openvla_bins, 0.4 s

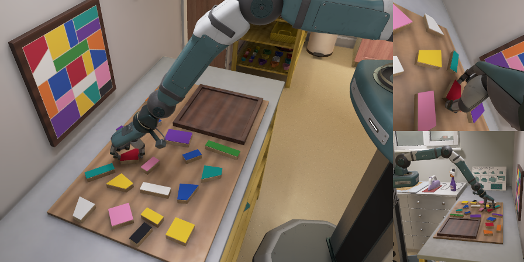R -207 75 988, -2 62 79, -100 6 -8, 33, tips 15 13 124, 15 78 125, 6 44 69. Base. Camera 746, 0 -75 -66

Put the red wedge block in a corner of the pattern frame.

127 127 129 115 141 139 50 128 128 128 128 128 128 128 128 126 128 128 128
